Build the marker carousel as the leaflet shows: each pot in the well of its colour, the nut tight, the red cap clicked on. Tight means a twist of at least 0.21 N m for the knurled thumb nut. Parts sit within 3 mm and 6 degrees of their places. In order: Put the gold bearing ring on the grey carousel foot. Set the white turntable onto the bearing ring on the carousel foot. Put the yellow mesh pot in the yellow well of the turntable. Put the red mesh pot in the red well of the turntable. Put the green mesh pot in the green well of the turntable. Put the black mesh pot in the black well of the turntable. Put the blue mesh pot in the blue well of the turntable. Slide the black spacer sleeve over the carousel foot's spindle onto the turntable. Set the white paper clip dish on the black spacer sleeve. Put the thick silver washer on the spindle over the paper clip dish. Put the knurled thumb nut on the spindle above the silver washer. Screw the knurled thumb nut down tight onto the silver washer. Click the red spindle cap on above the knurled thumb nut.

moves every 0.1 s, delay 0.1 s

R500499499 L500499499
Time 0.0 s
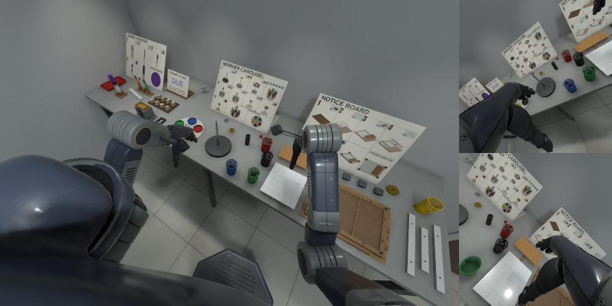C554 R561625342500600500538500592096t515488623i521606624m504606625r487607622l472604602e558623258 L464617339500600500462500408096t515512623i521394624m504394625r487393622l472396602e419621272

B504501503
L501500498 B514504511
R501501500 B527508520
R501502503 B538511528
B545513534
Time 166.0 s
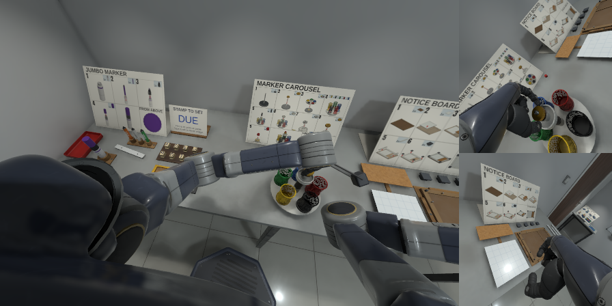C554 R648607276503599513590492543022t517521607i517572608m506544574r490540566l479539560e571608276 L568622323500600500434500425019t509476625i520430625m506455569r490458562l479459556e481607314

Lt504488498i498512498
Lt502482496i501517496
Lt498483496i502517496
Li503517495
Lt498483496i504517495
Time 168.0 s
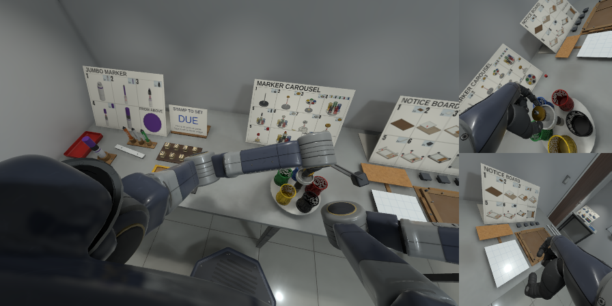C554 R648607276503599513590492543022t517521607i517572608m506544574r490540566l479539560e571608276 L568622323500600500434500425019t509476625i520430625m506455569r490458562l479459556e481607314

Lt503484497i501516497
Lt502482496i502517496
Lt498483496i502517495
Li503517495
Lt497482496i504517495
Lt498481496i505518495
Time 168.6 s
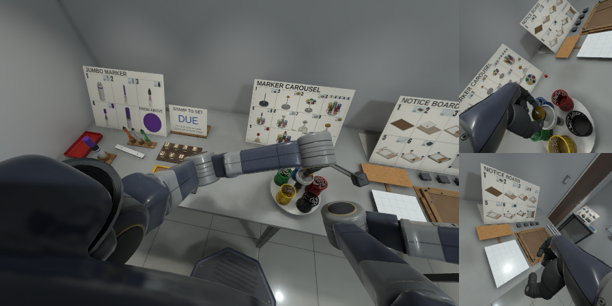C554 R648607276503599514590491543022t517521607i517572608m506544574r490540566l479539560e571608276 L568622323500600500434500425014t512473624i516433625m506455569r490458562l479459556e481607314

Lt498480496i504518495
Lt499479496i502519494
Li500519494
Lt503479497i499519495
hold
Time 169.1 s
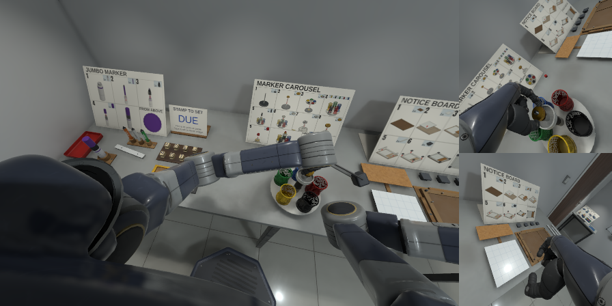C554 R648607276503599514590491543022t517521607i517572608m506544574r490540566l479539560e571608276 L568622323500600500434500425009t503470624i526437625m506455569r490458562l479459556e481606314

Lt497498500i504501500
Lt496501500i505498500
Lt498503500i502497499
Lt504506500i496494500
L499500499t511508500i489492500
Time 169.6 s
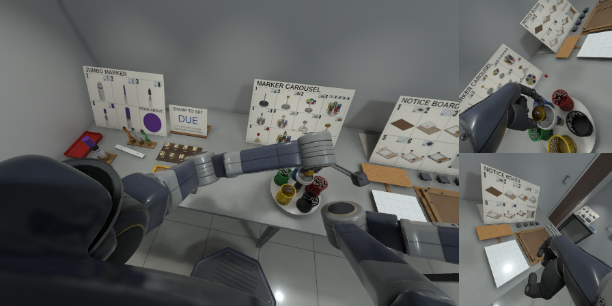C554 R648607276503599513590492543022t517521607i517572608m506544574r490540566l479539560e571608276 L568622323500600500434500425007t497469624i533438625m506455569r490458562l479459556e481606314

Lt515508500i485493500
Lt513504500i488497500
Lt508496499i494505499
Lt504486497i499514497
Lt502482496i501518496
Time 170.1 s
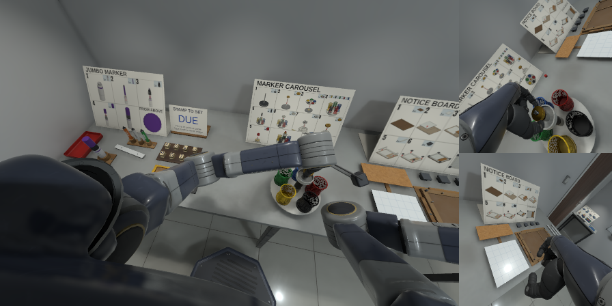C554 R648607276503599513590492543022t517521607i517572608m506544574r490540566l479539560e571608276 L568622323500600500434500425018t514476624i516431625m506455569r490458562l479459556e481607314

Lt498483496i502517496
Lt498483496
Lt497482496i504517495
Li505518494
Lt498480495i505518494
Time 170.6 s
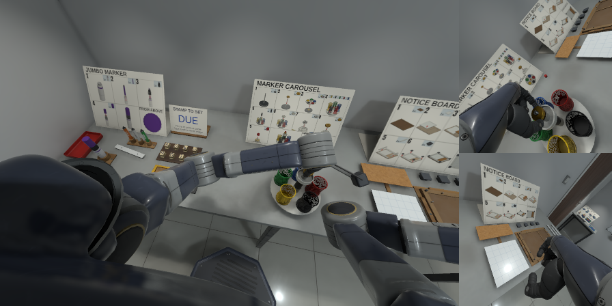C554 R648607276503599514590492543022t517521607i517572608m506544574r490540566l479539560e571608276 L568622322500600500434500425014t512473624i515433625m506455569r490458562l479459556e481607314

Lt499479496i504519494
Lt500479496
Lt502479497i500519495
Lt504479497
Lt497497500i503502500
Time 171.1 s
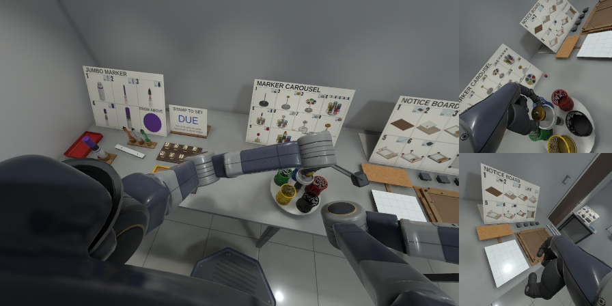C554 R648607276503599514590491543022t517521607i517572608m506544574r490540566l479539560e571608276 L568622323500600500434500425008t502469624i527438625m506455569r490458562l479459556e481607314

Lt496500500i504498500
Lt497501500
Lt501504500i499495500
Lt509507500i492492500
Lt515508500i486492500
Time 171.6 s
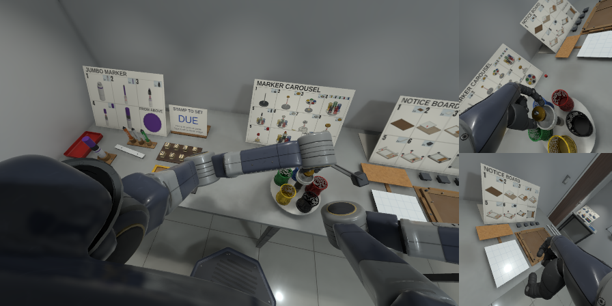C554 R648607276503599513590492543022t517521607i517572608m506544574r490540566l479539560e571608276 L568622323500600500434500425008t497469625i532437625m506455569r490458562l479459556e481607314

Lt515506500i486495500
Lt509499499i491502499
Lt505490498i497511498
Lt502483496i501517496
Lt498482496i502518496
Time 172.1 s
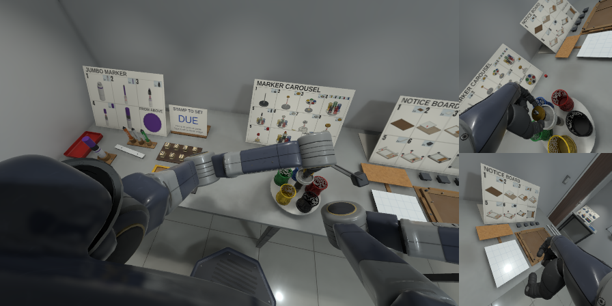C554 R648607276503599513590492543022t517521607i517572608m506544574r490540566l479539560e571608276 L568622323500600500434500425017t514475624i515432625m506455569r490458562l479459556e481607314

Li503518495
Lt498482496
Lt499481495i504518494
Lt498480495i504518494
Lt499479496i504519495
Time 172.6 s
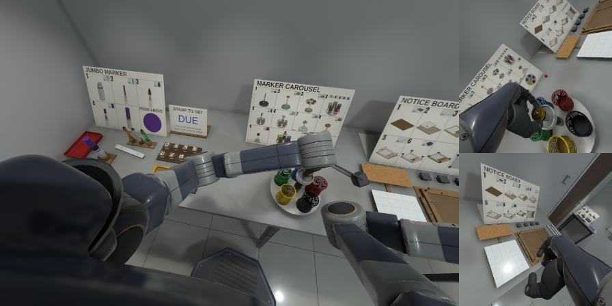C554 R648607276503599514590491543022t517521607i517572608m506544574r490540566l479539560e571608276 L568622323500600500434500425014t511474624i518433625m506455569r490458562l479459556e481607314

Lt499478496
Lt501478497i500519495
Li498519494
Lt497496500i503504499
Lt497500500i504500500
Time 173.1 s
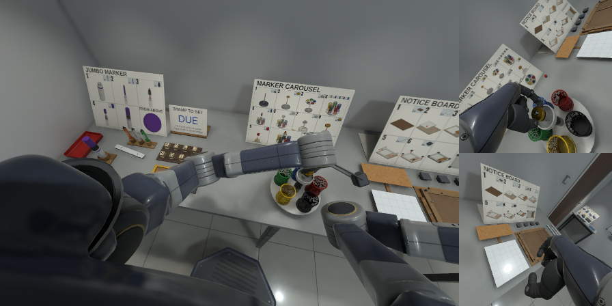C554 R648607276503599514590491543022t517521607i517572608m506544574r490540566l479539560e571608276 L568622322500600500434500425005t499467624i528439625m506455569r490458562l479459556e481607314

Lt496501500i504498500
Lt499503500i501497500
Lt505506500i495494500
Lt513508500i488492500
Lt516507500i485493500
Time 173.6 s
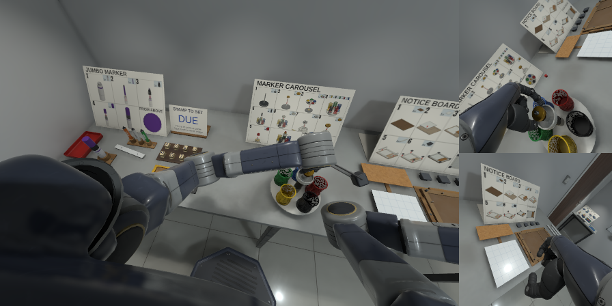C554 R648607276503599513590492543022t517521607i517572608m506544574r490540566l479539560e571608276 L568622323500600500434500425012t500472625i528434625m506455569r490458562l479459556e481607314

Lt512502499i489498499
Lt507494498i495507498
Lt503485497i500515497
Lt502482496i502518496
Lt498483496i503517496
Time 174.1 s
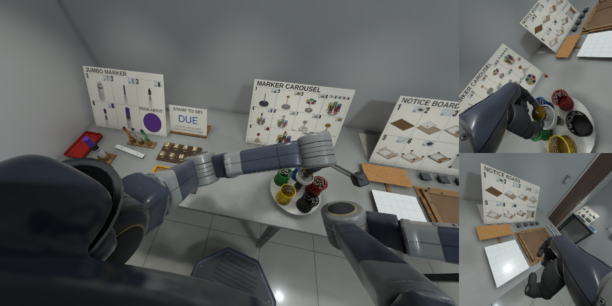C554 R648607276503599513590492543022t517521607i517572608m506544574r490540566l479539560e571608276 L568622323500600500434500425015t514474624i515433625m506455569r490458562l479459556e481607314

Li503517495
Lt497482496i504518495
Lt498482496i504518495
Lt499480496i504518495
Lt501480496i503518494
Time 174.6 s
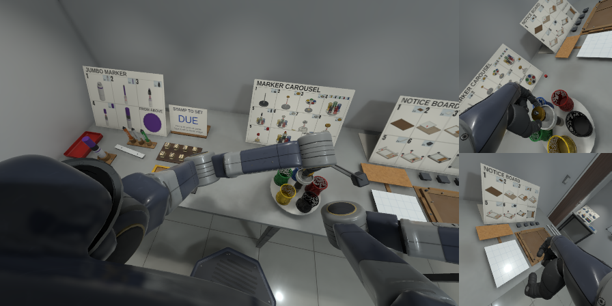C554 R648607276503599513590492543022t517521607i517572608m506544574r490540566l479539560e571608276 L568622323500600500434500425013t508473624i519435625m506455569r490458562l479459556e481607314

Lt502479497i501518495
Li499518495
Lt505480497
Lt497499500i504501500
Lt496502500i505498500
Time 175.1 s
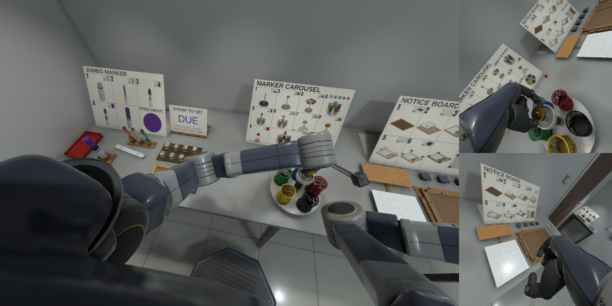C554 R648607276503599514590491543022t517521607i517572608m506544574r490540566l479539560e571608276 L568622322500600500434500425004t500467624i528440625m506455569r490458562l479459556e481607314

Lt497503500i504497500
Lt502505500i498494500
Lt510508500i491492500
Lt515508500i485492500
Lt514505500i487496500
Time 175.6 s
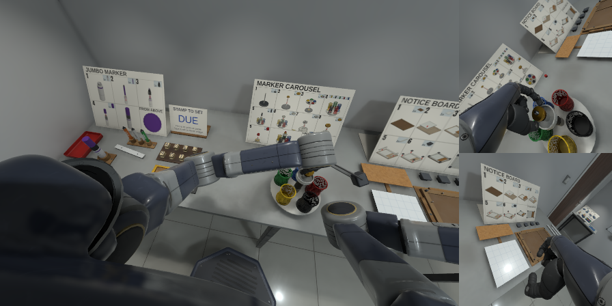C554 R648607276503599513590492543022t517521607i517572608m506544574r490540566l479539560e571608276 L568622323500600500434500425013t501472625i528434626m506455569r490458562l479459556e481607314

Lt508497499i492504499
Lt504488497i498513497
Lt502482496i501518496
Lt498483496i502517495
Li503517495
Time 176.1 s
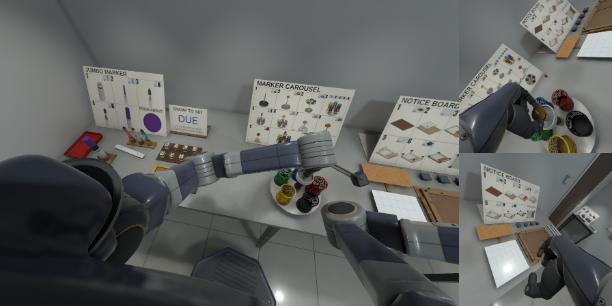C554 R648607276503599513590492543022t517521607i517572608m506544574r490540566l479539560e571608276 L568622323500600500434500425014t514473624i515434625m506455569r490458562l479459556e481607314

Lt498483496i504517495
Lt498482496i505517495
Lt498481496i504518495
Lt499480496i503518494
Lt501480496i502518494
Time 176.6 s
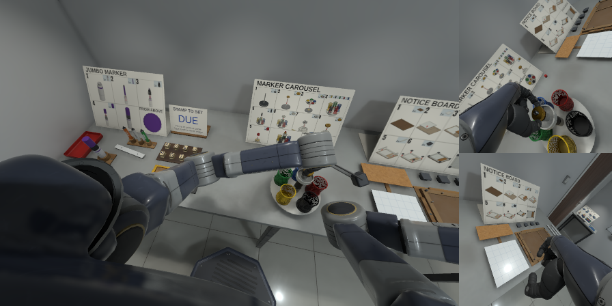C554 R648607276503599514590491543022t517521607i517572608m506544574r490540566l479539560e571608276 L568622322500600500434500425011t507471624i521435625m506455569r490458562l479459556e481607314

Lt503480497i501518495
Lt504480497i498518495
Lt497497500i503502500
Lt496500500i504499500
Lt496502500i505498500
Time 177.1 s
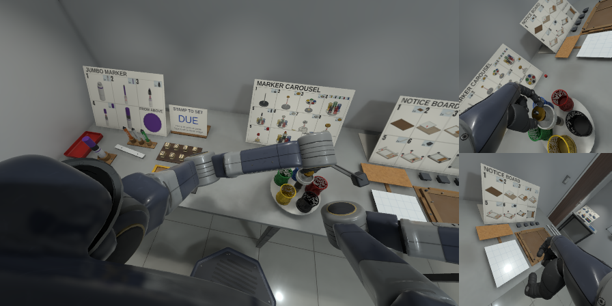C554 R648607276503599514590491543022t517521607i517572608m506544574r490540566l479539560e571608276 L568622323500600500434500425005t499468624i529439625m506455569r490458562l479459556e481607314

Lt500504500i501496500
Lt507507500i494493500
Lt514508500i487492500
Lt515507500i485494500
Lt511501499i490500499
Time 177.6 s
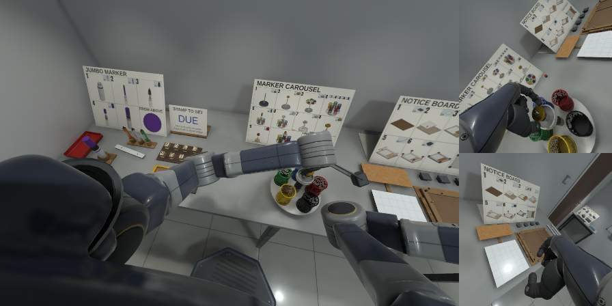C554 R648607276503599513590492543022t517521607i517572608m506544574r490540566l479539560e571608276 L568622323500600500434500425017t507475625i523431626m506455569r490458562l479459556e481607314

Lt506492498i496509498
Lt503484497i500516497
Lt502482496i502517496
Lt498483496
Lt497483496i503517495
Lt497483496i504517495
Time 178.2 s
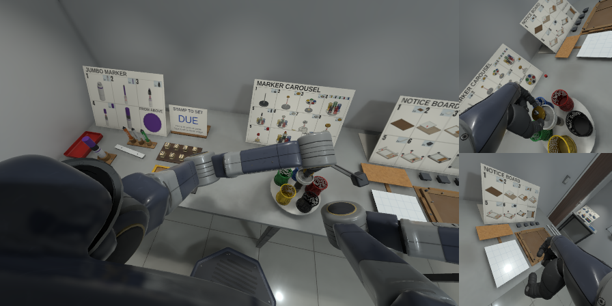C554 R648607276503599513590491543022t517521607i517572608m506544574r490540566l479539560e571608276 L568622323500600500434500425013t514473624i516434625m506455569r490458562l479459556e481607314

Lt497482496
Lt498481496i503518494
Lt500480496i503518494
Lt501479497i502519495
Lt503479497
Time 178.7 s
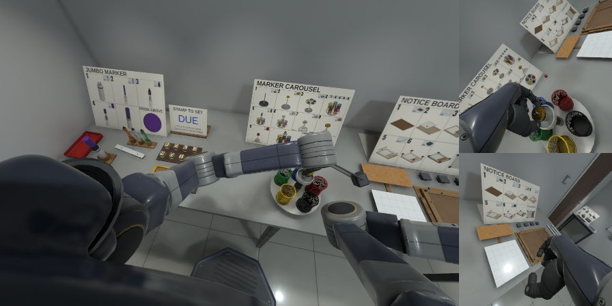C554 R648607276503599514590491543022t517521607i517572608m506544574r490540566l479539560e571608276 L568622322500600500434500425010t505471624i524436625m506455569r490458562l479459556e481607314

Li496517495
Lt497499500i503500500
Lt496502500i505498500
Lt498503500i503496500
Lt504506500i497493500
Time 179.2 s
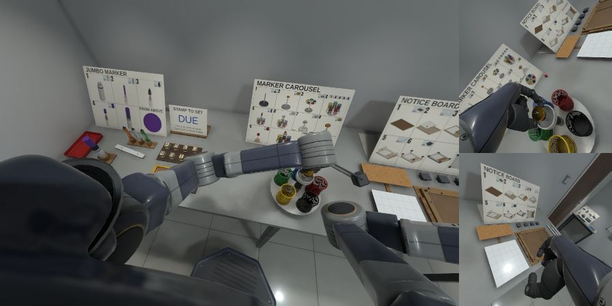C554 R648607276503599513590491543022t517521607i517572608m506544574r490540566l479539560e571608276 L568622323500600500434500425006t497468624i531440625m506455569r490458562l479459556e481607314

Lt511508500i489492500
Lt515508500i484493500
Lt513504499i487497499
Lt508495499i494505499
Lt504486497i500514497
